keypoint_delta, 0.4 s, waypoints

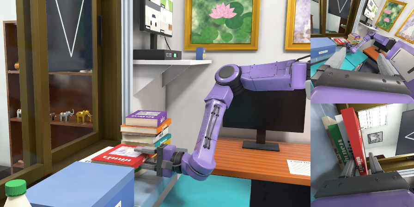R -51 324 1030, -93 0 38, 1 -100 0, 40. L 282 34 482, -25 7 97, 94 -21 26, 94. Camera 410, 0 14 99, 100 -1 0

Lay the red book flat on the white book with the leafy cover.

R527500489 L500500500
